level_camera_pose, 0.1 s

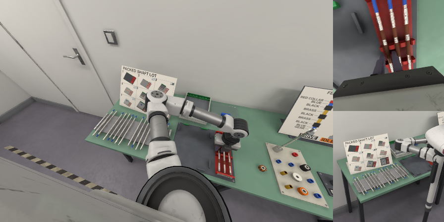R 300 616 253, 0 100 1, 96 0 -29, 19. Base. Head 16 49. Camera 1444, 0 75 66, 100 0 0
R575654313500600501596500471019 B500500500 E500500

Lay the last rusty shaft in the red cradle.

R575654313500600501596500472024
